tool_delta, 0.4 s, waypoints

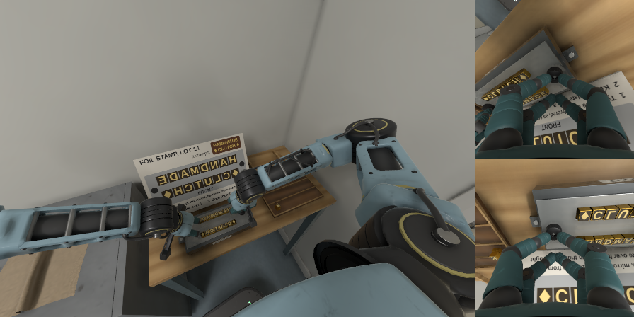R 9 547 299, -10 96 27, -94 0 -33, 8, tips 18 -14 130, 19 11 130, -19 7 130, -19 -4 130. L -167 548 221, 5 96 29, -98 0 19, 9, tips 18 12 130, 19 -13 129, -19 -4 131, -19 8 131. Base. Head -28 45. Camera 1458, 0 71 71, 100 0 0

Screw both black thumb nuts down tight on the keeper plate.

R502495505509500529492t500515494i500475487m500474484r500525483 L501496505509500528491t500491497i500514495m500517491r500483491 B500500500
